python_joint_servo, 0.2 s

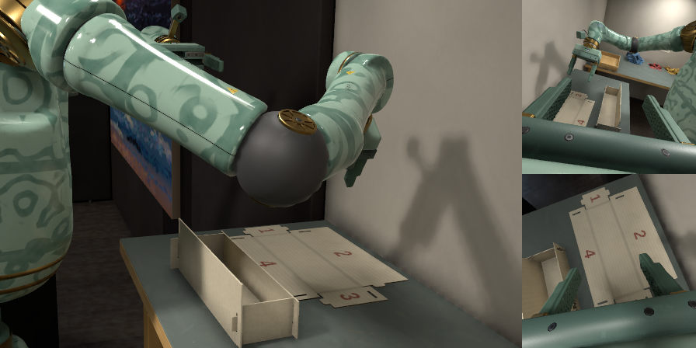R joints 45 56 -39 105 -118 84 -58, 489 -235 1032, 25 56 -79, 92 -40 1, 80. L joints 51 41 -38 96 -71 83 -89, 448 92 1187, -18 -98 -12, -98 18 0, 98. Torso joints 396. Base. Camera -200 -958 1275, 60 77 -23, 79 -61 3
right.servo_j([0.786, 0.969, -0.678, 1.829, -2.058, 1.464, -1.005])
right.gripper.move(0.080)
left.servo_j([0.896, 0.709, -0.661, 1.674, -1.235, 1.450, -1.550])
left.gripper.move(0.098)
torso.move(0.396)
base.move(0.000, 0.000, 0.000)

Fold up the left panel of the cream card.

right.servo_j([0.840, 0.845, -0.769, 1.752, -2.139, 1.461, -1.010])
right.gripper.move(0.054)
left.servo_j([0.886, 0.713, -0.692, 1.708, -1.308, 1.308, -1.373])
left.gripper.move(0.095)
